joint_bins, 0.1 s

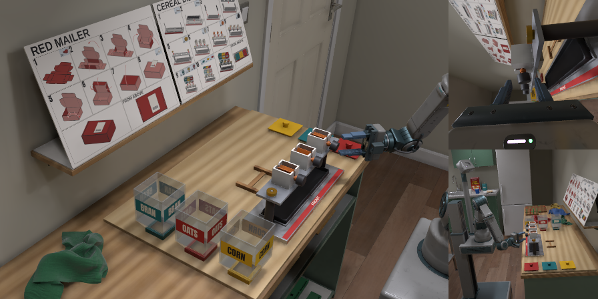R joints 73 44 20 119 71 82 -68, 454 -199 169, 69 72 0, 0 0 -100, 48. Torso joints 482. Base. Camera 52 1110 967, 46 -71 -54, -82 -56 4

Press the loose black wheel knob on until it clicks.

126 128 129 128 130 126 127 111 128 128 128 128
